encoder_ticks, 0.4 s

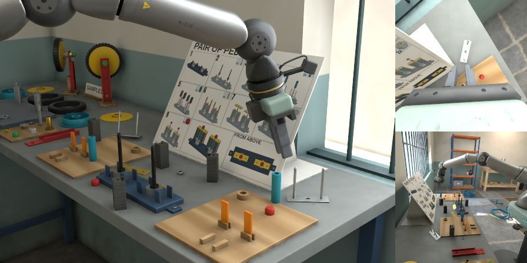R joints 37 64 5 45 -3 54 -4, 679 -439 866, 25 -14 -96, -50 -87 0, 18. Torso joints 483. Camera -54 -1015 1196, 63 71 -30, 75 -67 -1
2466,2781,2103,2560,2010,2664,2004,18,483

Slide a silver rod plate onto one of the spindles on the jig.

2467,2850,2099,2437,2014,2699,2009,18,483
